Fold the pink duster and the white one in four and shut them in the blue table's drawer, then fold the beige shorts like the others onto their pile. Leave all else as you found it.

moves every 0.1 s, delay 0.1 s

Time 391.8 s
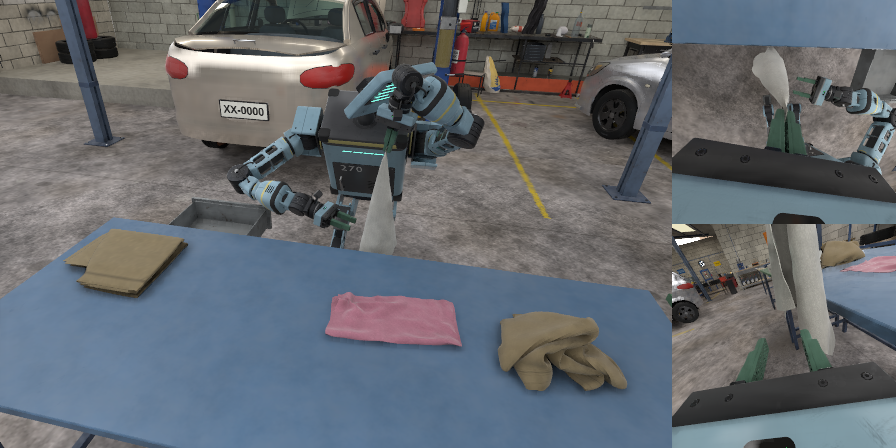C531 R522689569590513458458499409044e409678636 L543612551485599506413483547002e608602575

R509503499499501498500 L502501499496518497500e498492504
R509502500499500498500e506507497 L501501499496518497500e497493503
R508503500499500497500e507512500 L501501498496517498500
R506503500e506512502 L501502498496515498500e499496502
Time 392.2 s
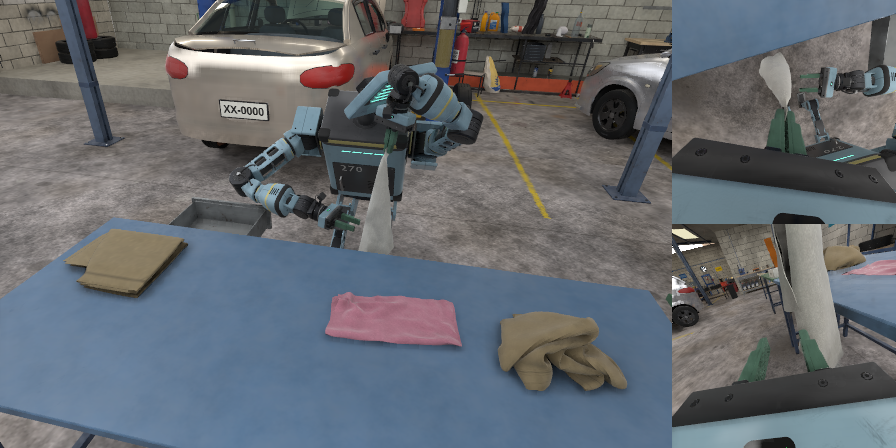C531 R525690569590509458457500410042e411681634 L543613551490599504428490569002e607599577

R505502500499501499500e506510502 L501501499497512498500
R504502500e505510502 L500500500498508499500
R502501500500500499500e504508502 L500500500499505499500
Re502505502
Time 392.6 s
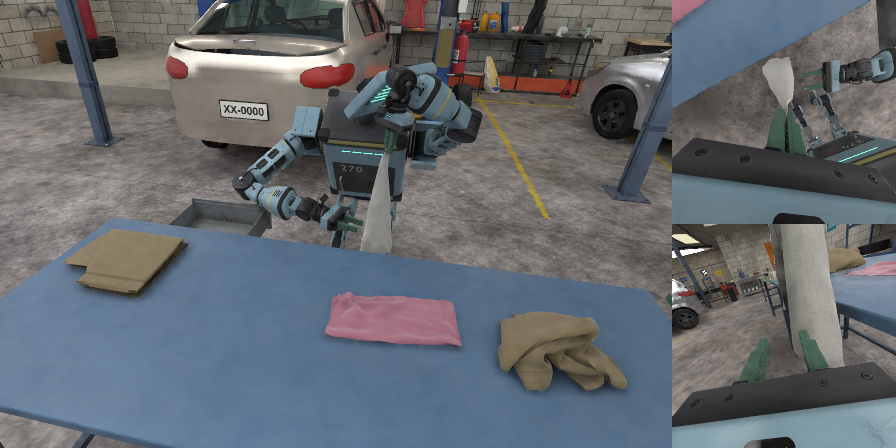C531 R527690569590507457457499410042e413684635 L543613550493600502437494578002e607599577

L500500500
hold
hold
hold
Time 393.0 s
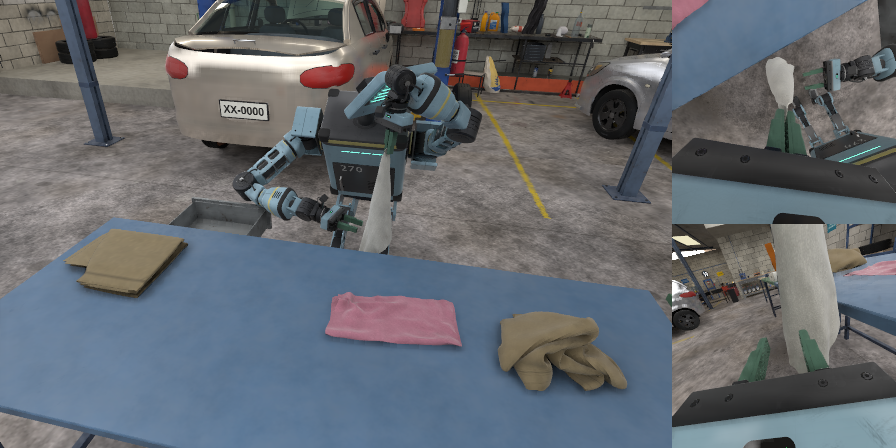C531 R527690569590507457457500410042e413685636 L544613550493600502438495578002e607599577

hold
hold
hold
hold
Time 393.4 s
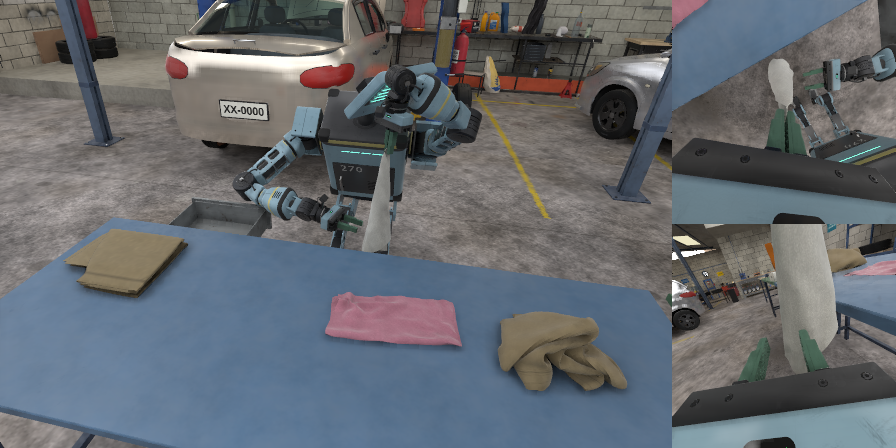C531 R527690569590507457457500410042e413685636 L544613550493600502438495578002e607599577

hold
hold
hold
hold
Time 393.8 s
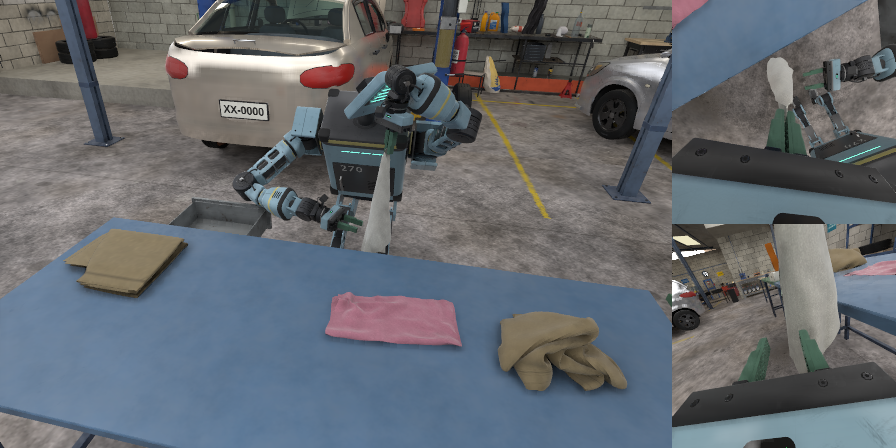C531 R527691569590507457457500410042e413685636 L544613550493600502438495578002e607599577

hold
hold
hold
hold
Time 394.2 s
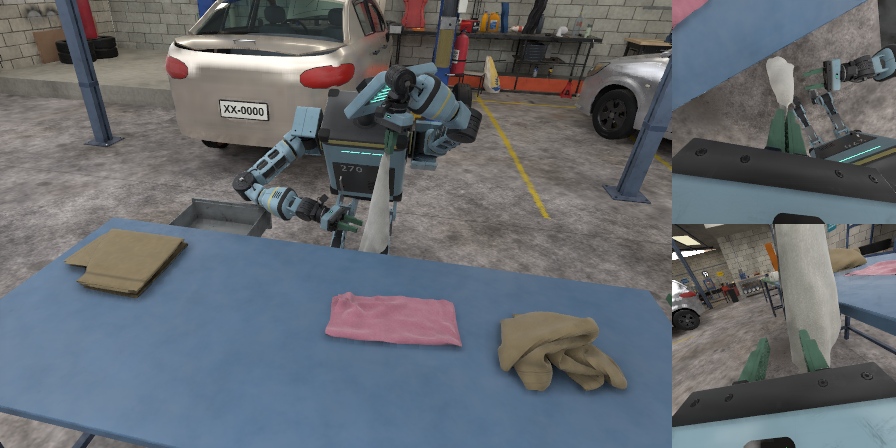C531 R527691569590507457457500410042e413685636 L544613550493600502438495578002e607599577

hold
hold
hold
hold
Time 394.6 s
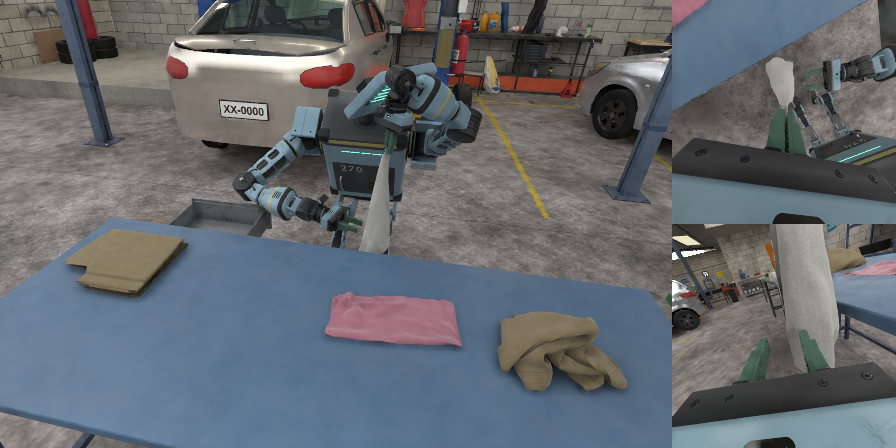C531 R527691569590507457457500410042e413685636 L544613550493600502438495578002e607599577

hold
hold
hold
hold
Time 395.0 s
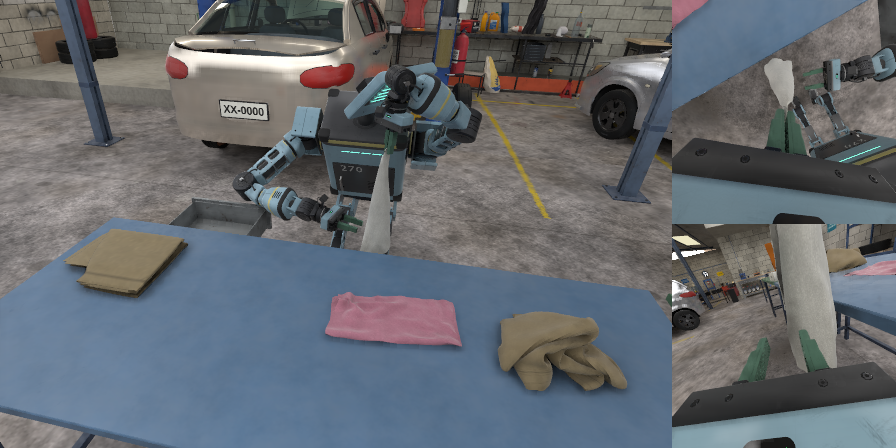C531 R527691569590507457457500410042e413685636 L544613550493600502438495578002e607599577

hold
hold
hold
hold
hold
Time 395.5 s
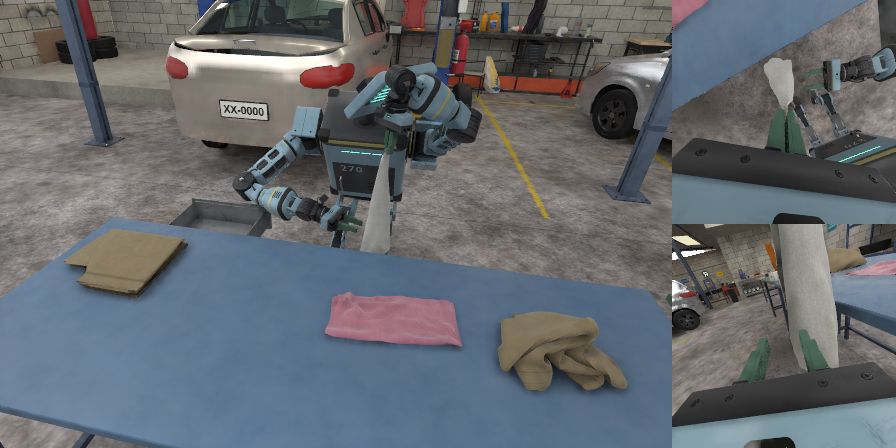C531 R527691569590507457457500410042e413685636 L544613550493600502438495578002e607599577

hold
hold
hold
hold
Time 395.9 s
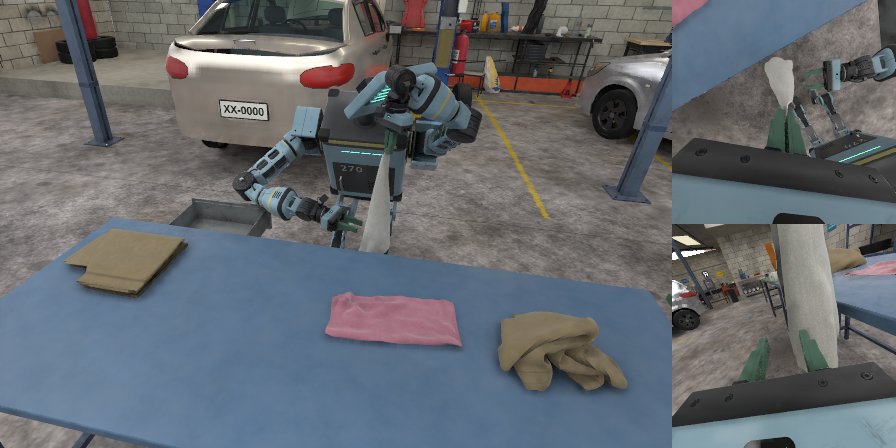C531 R527691569590507457457500410042e413685636 L544613550493600502438495578002e607599577

hold
hold
hold
hold
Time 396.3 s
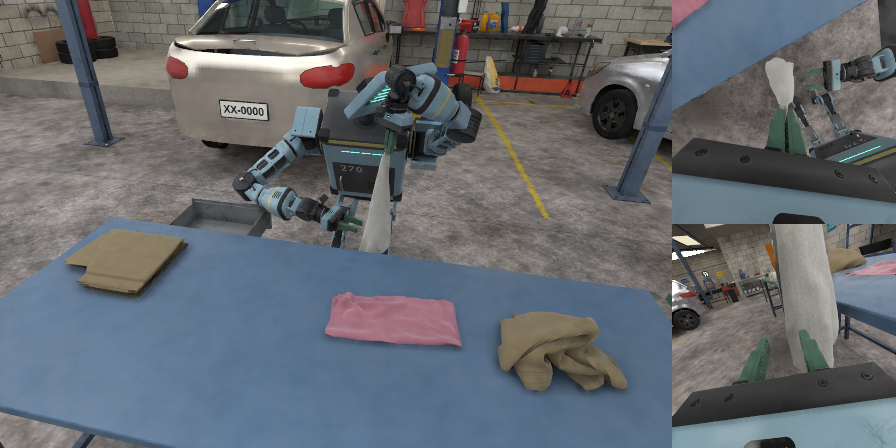C531 R527691569590507457457500410042e413685636 L544613550493600502438495578002e607599577

hold
hold
hold
hold
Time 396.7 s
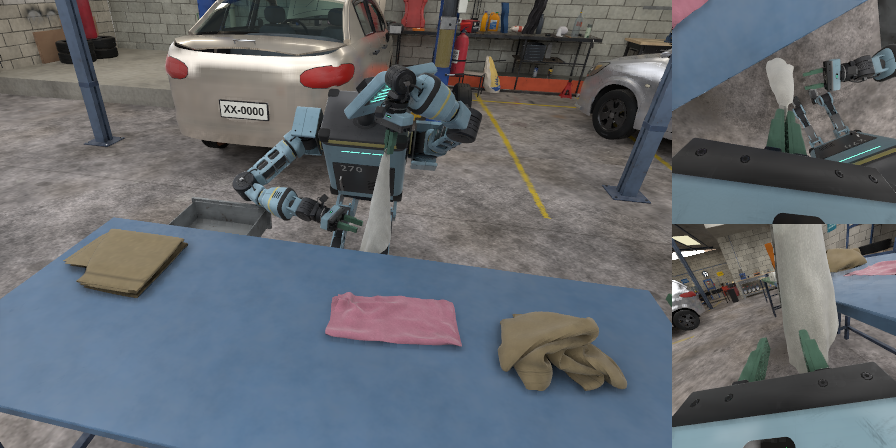C531 R527691569590507457457500410042e413685636 L544613550493600502438495578002e607599577

hold
hold
hold
hold
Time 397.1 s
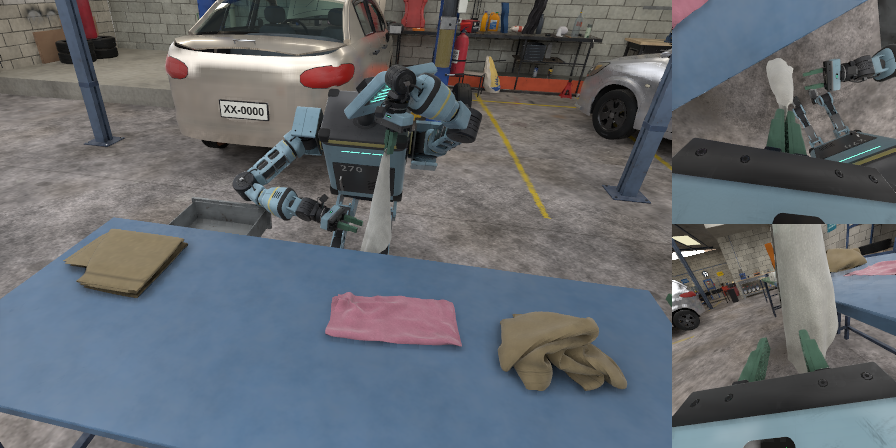C531 R527691569590507457457500410042e413685636 L544613550493600502438495578002e607599577

hold
hold
R502499500500501500497e502503501
R504498500500502500500e505508502
R508496500500503500500e514524508
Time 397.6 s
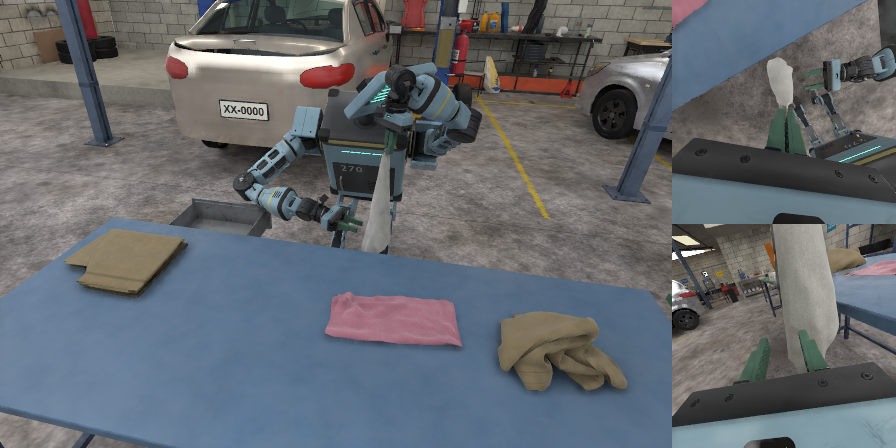C531 R528690569590507456456500410039e414687636 L543613550493600502438495578002e607599577

R508495498500505500495e525540516
R500501500500500500500
R499500499
hold
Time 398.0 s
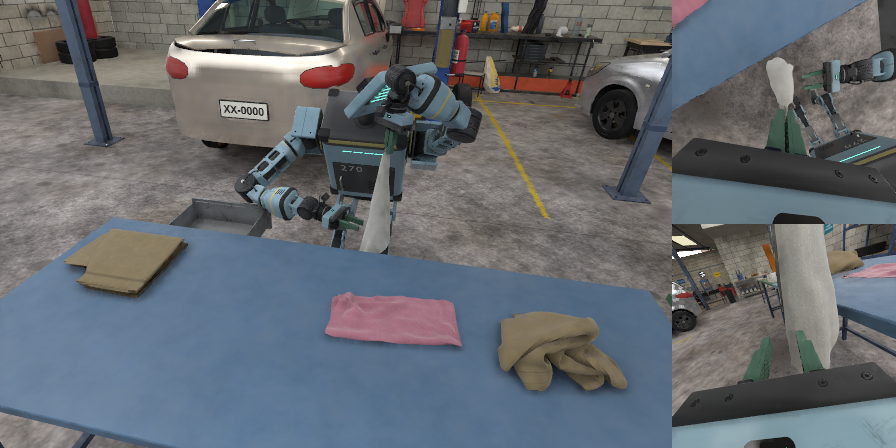C531 R528689568589507455455499411034e415688637 L544613550493600502438495578002e607599577

hold
hold
hold
hold
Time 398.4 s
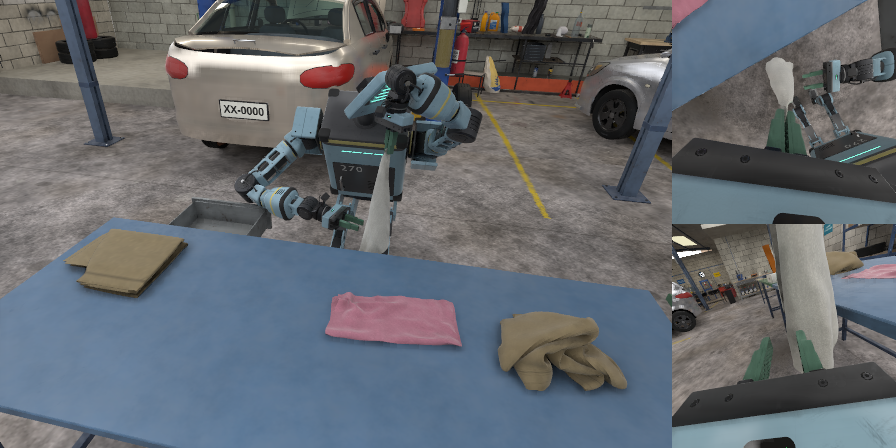C531 R528689569589507455455499411034e415688637 L544613550493600502438495578002e607599577

hold
hold
hold
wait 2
Re498494497
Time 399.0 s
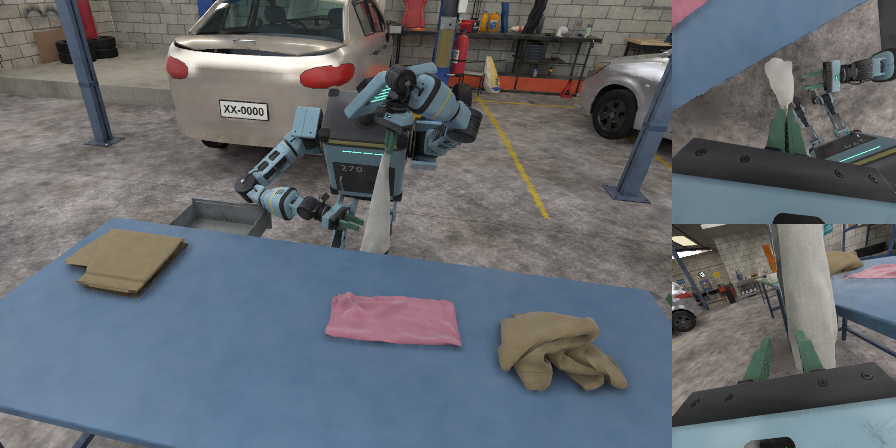C531 R528689569589507455455499411034e415688637 L544613550493600502438495578002e607599577

Re496489494
Re495488494
Re496491495
hold
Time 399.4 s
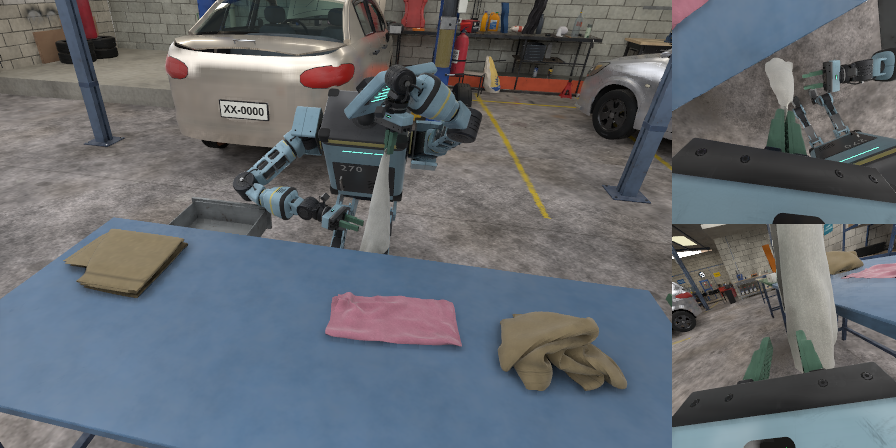C531 R528689568589507455455499411034e414684635 L544613550493600502438495578002e607599577

Re498494496
hold
hold
hold
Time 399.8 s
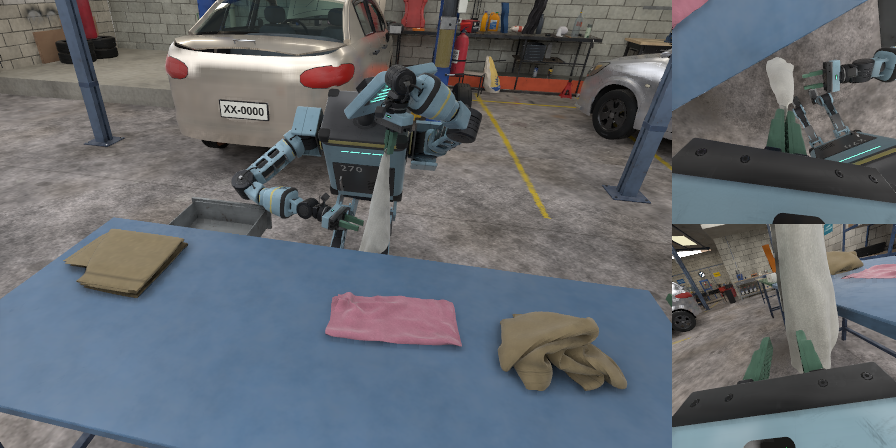C531 R528689568589507455455499411034e413682633 L544613550493600502438495578002e607599577

hold
hold
hold
hold
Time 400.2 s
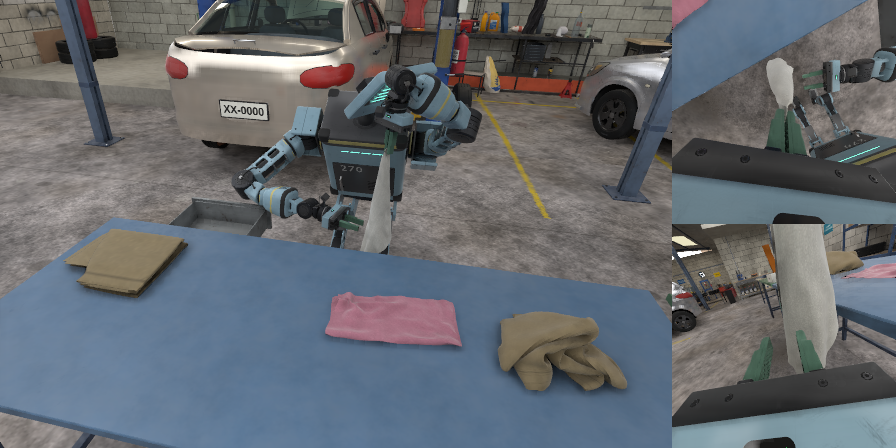C531 R528689568589507455455499411034e413682633 L544613550493600502438495578002e607599577

hold
hold
R500499500501500501491
R500498500501500502500
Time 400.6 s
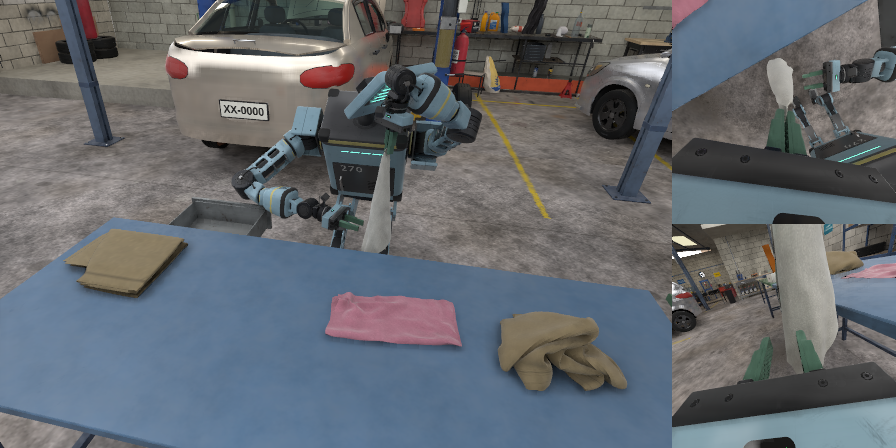C531 R528689568589507455455499411033e413682633 L544613550493600502438495578002e607599577

R500495500502501504500e499495498
R500493500504501505500e499494496
R500490501505501507500e499493494
R501489501505502508504e499491492
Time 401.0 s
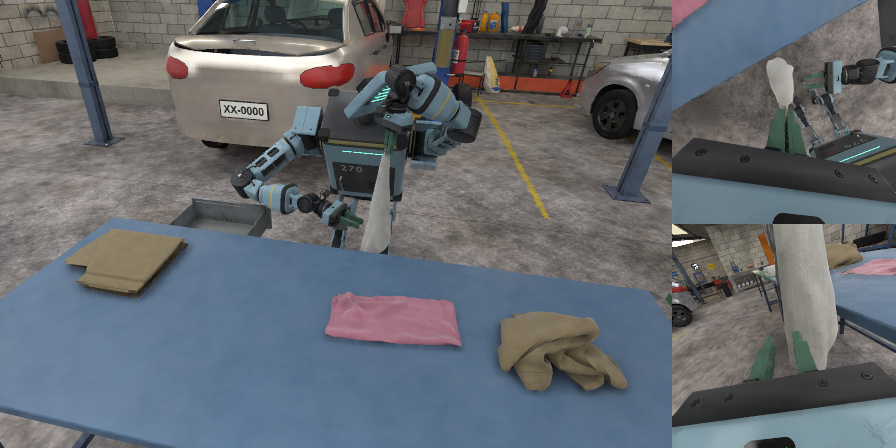C531 R528687569588514454454500411025e412680632 L544613550493600502438495578002e607599577

R501489500505502509500e501488489
R501491499506502509500e502488487
R502492499506503509500e504491487
R503493499505505508500e507495487
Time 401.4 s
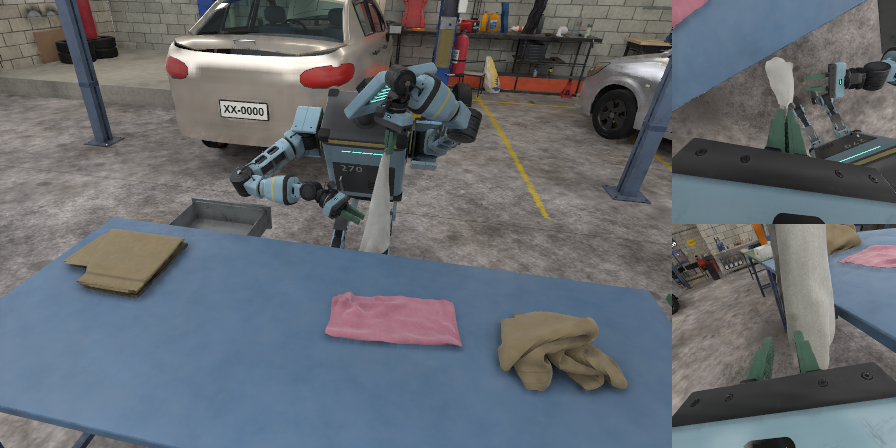C531 R528683569583530453451500413029e413676628 L544613550493600502438495578002e607599577

R506493497504507506500
R510495495504509504497
R513496494503510503500
R515496494502510503496
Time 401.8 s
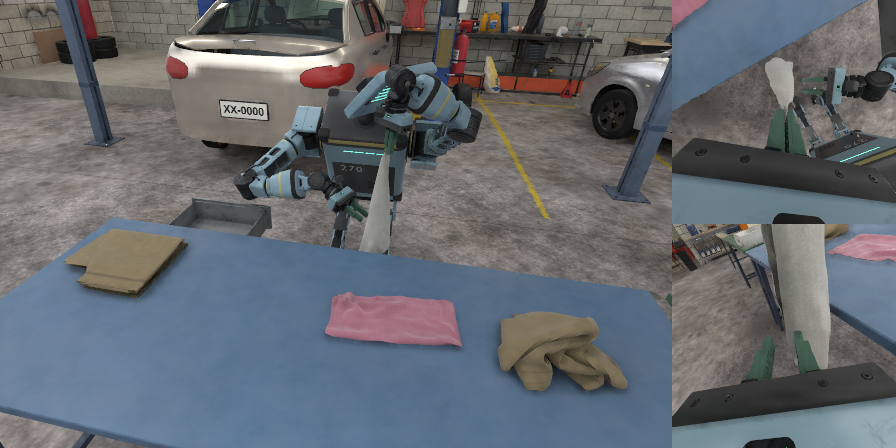C531 R532680567573540445440501420026e421678620 L544613550493600502438495578002e607599577

R514497494502508503500
R512498495502507503500
R508499496501505502500
R505499498500503501500
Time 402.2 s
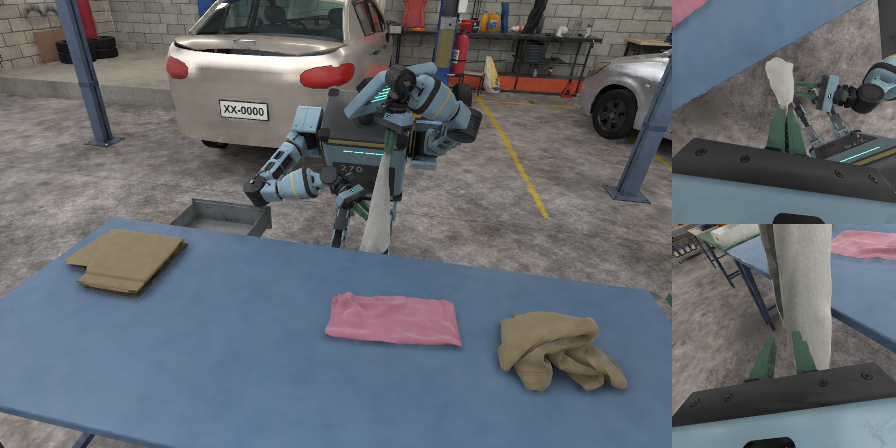C531 R537679565566544439432500427024e429680615 L544613550493600502438495578002e607599577

R502500499
hold
hold
hold
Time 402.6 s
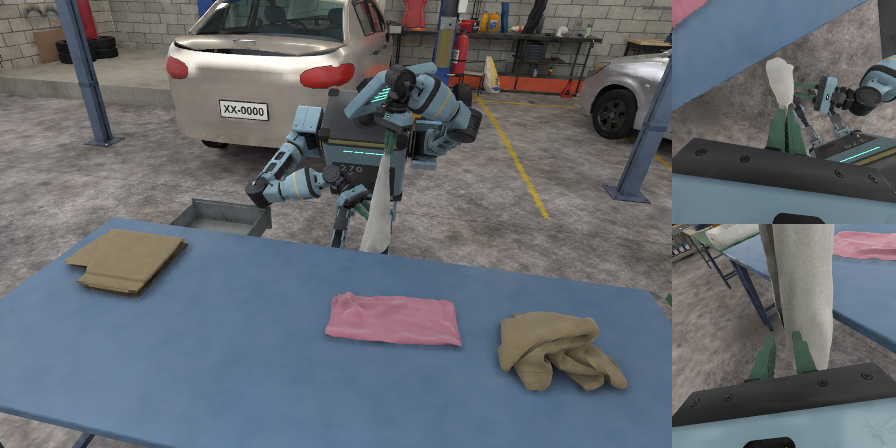C531 R538679565565544438431500428024e431681613 L544613550493600502438495578002e607599577

hold
hold
R500500501
hold
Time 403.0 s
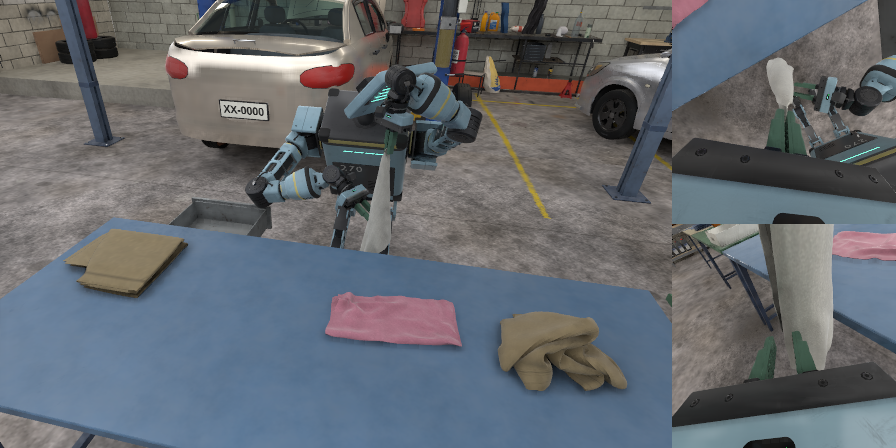C531 R538679565565544438431500428024e431681613 L544613550493600502438495578002e607599577

hold
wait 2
L500500500500498500500
L500500500500496500500
L500500500500493500500
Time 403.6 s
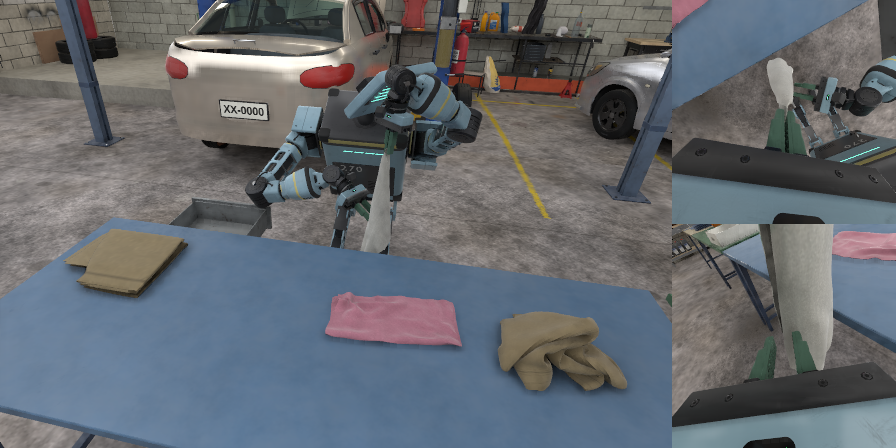C531 R538679565565544438431500428024e431681613 L544613550493600502437495578002e607599577

L500500500501490500500
L500500500501487500500e501495503
L500500500501485499500
L500499500501484499500
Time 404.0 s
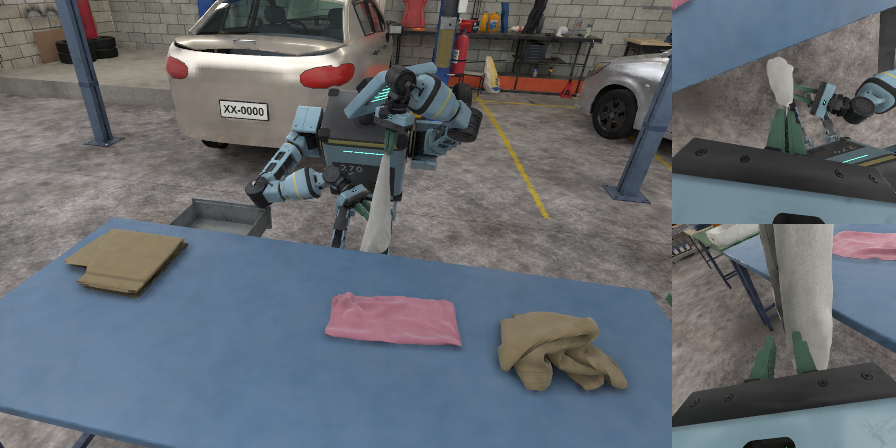C531 R538679565565544438431500428024e431681613 L544613550493600502427494568002e607598578

L500499500501483500500
L500500500501483500500
L500500500501484500500
L500500500501486500500
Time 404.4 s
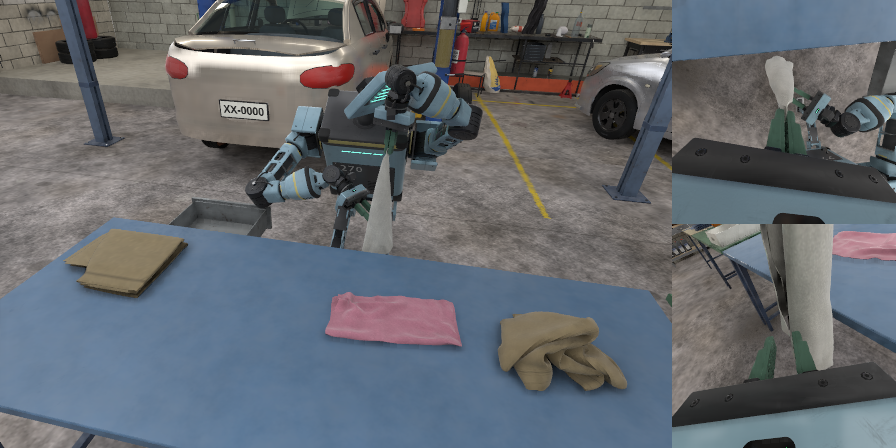C531 R538679565565544438431500428024e431681613 L544613550493600502411493545002e608596578

L500500500501488500500
L500500500501491499500
L500500500500494500500
hold
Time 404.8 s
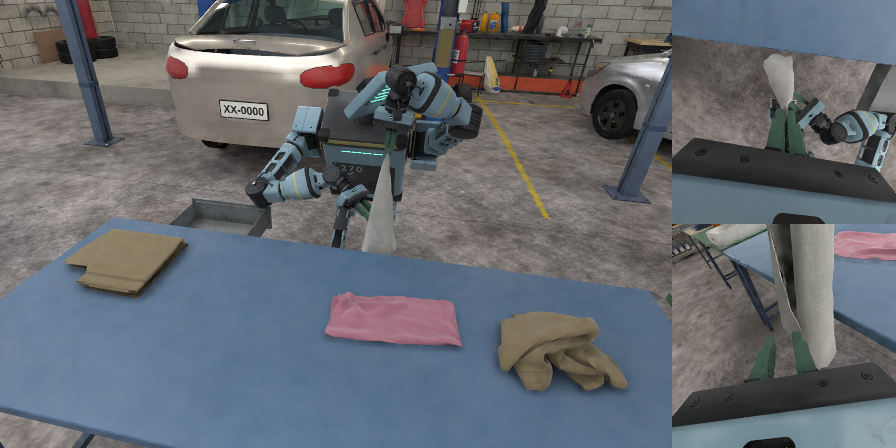C531 R538679565565544438431500428024e431681613 L544613550493600502405493529002e608596579

hold
hold
hold
hold
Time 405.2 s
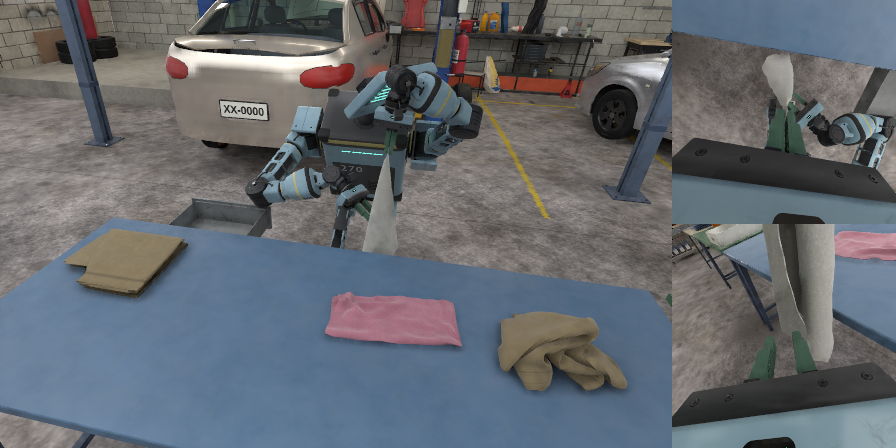C531 R538679565565544438431500428024e431681613 L544613550493600501404493528002e608596579

L500500501
hold
hold
hold
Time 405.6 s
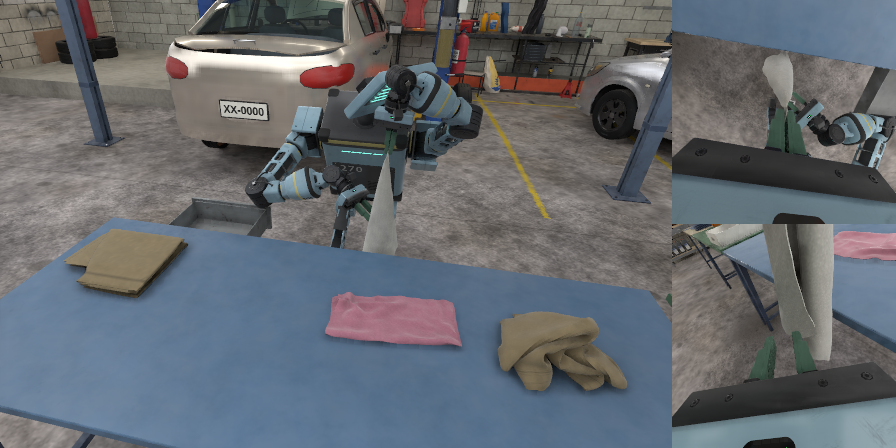C531 R538679565565544438431500428024e431681613 L543613550493600501404493528002e608596579

hold
hold
hold
hold
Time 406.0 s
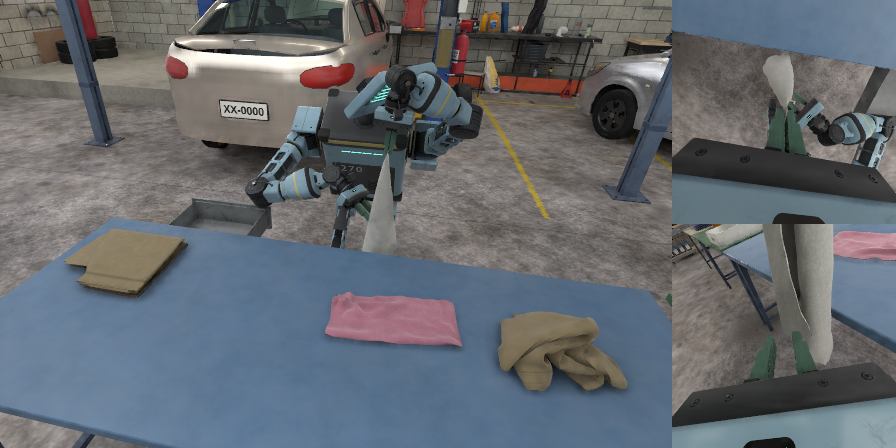C531 R538679565565544438431500428024e431681613 L544613550493600501404493528002e608596579

hold
hold
hold
hold
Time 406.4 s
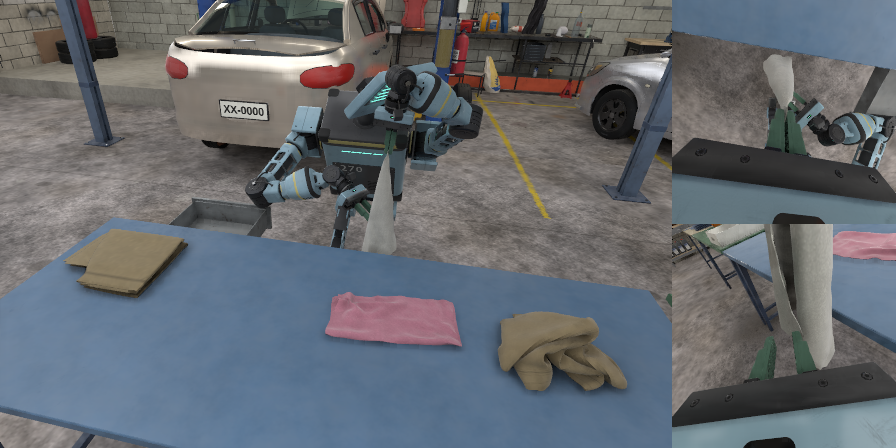C531 R538679565565544438431500428024e431681613 L544613550493600501404493528002e608596579

hold
hold
hold
hold
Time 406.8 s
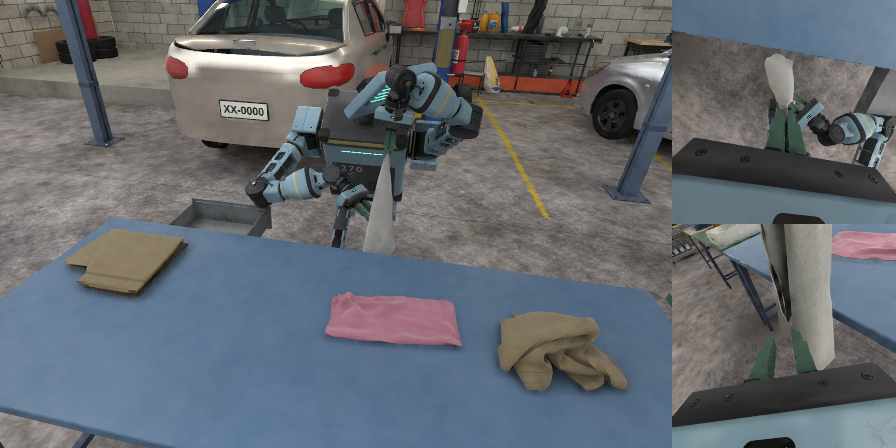C531 R538679565565544438431500428024e431681613 L544613550493600501404493528002e608596579

hold
hold
hold
hold
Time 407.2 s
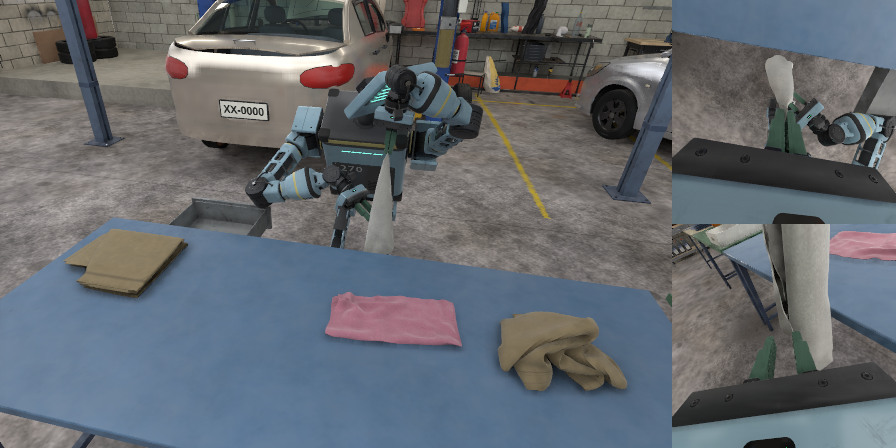C531 R538679565565544438431500428024e431681613 L543613550493600501404493528002e608596579

hold
hold
hold
hold
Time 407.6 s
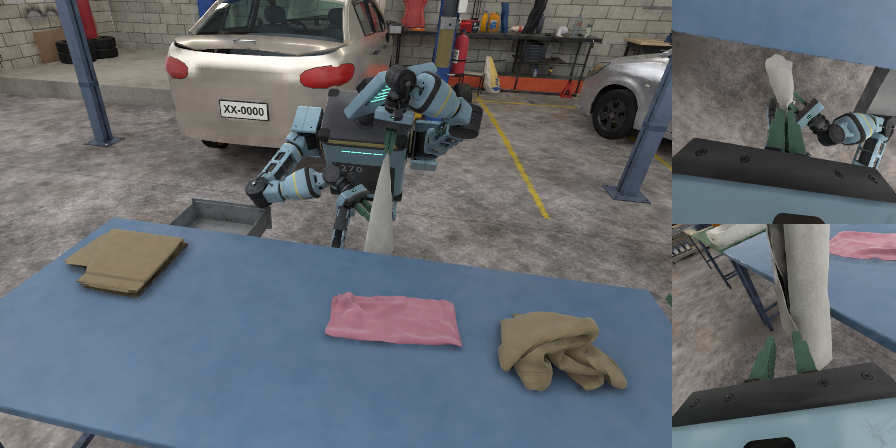C531 R538679565565544438431500428024e431681613 L543613550493600501404493528002e608596579

hold
hold
hold
hold
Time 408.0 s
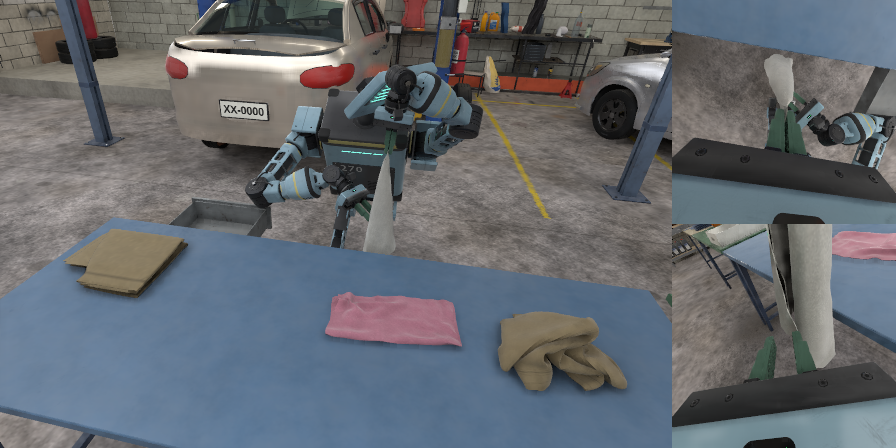C531 R538679565565544438431500428024e431681613 L543613550493600501404493528002e608596579

hold
hold
hold
hold
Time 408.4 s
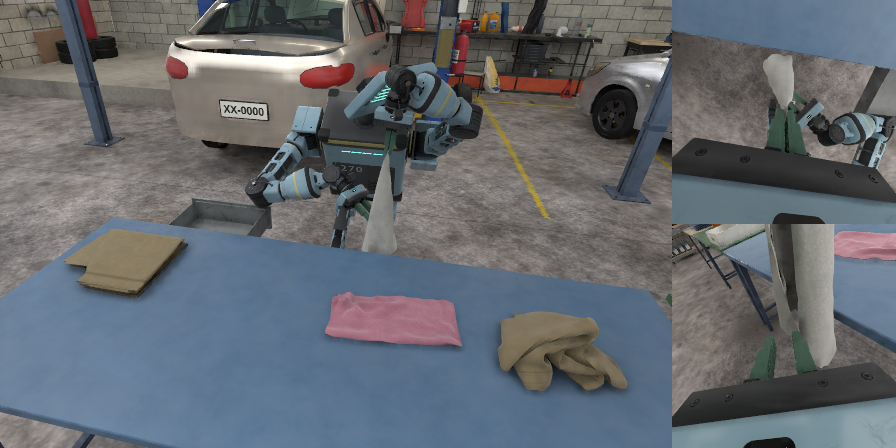C531 R538679565565544438431500428024e431681613 L543613550493600501404493528002e608596579

hold
hold
hold
hold
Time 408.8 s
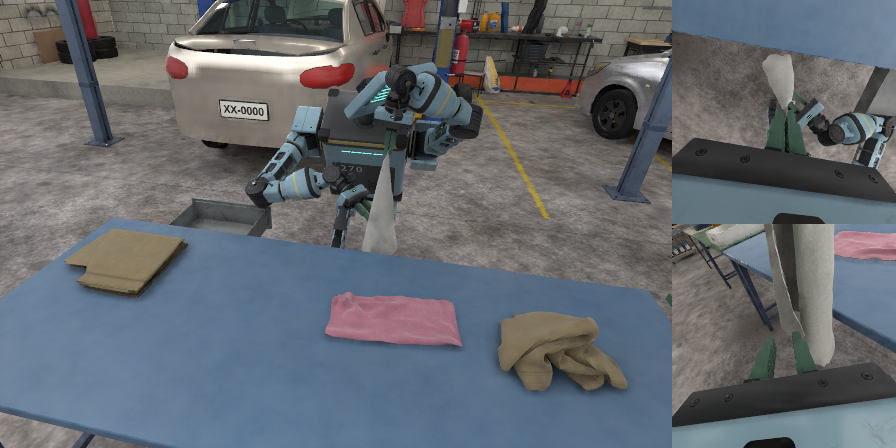C531 R538679565565544438431500428024e431681613 L543613550493600501404493528002e608596579

hold
hold
hold
hold
